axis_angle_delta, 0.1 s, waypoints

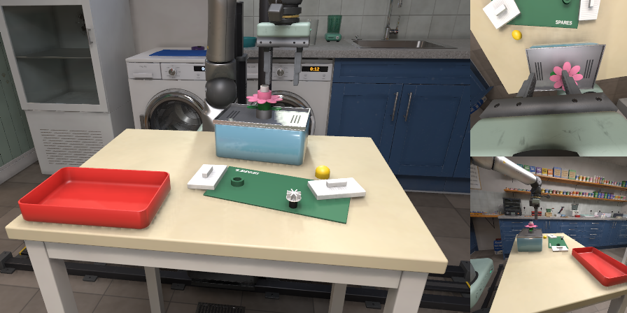R 437 218 196, 1 1 -100, -10 -100 -1, 53. Camera 1230 224 360, -90 -13 -41, -14 99 -1

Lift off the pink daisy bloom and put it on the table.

position: -3.3 -3.7 0.6; rotation: -0.63 0.64 -0.44 0.5
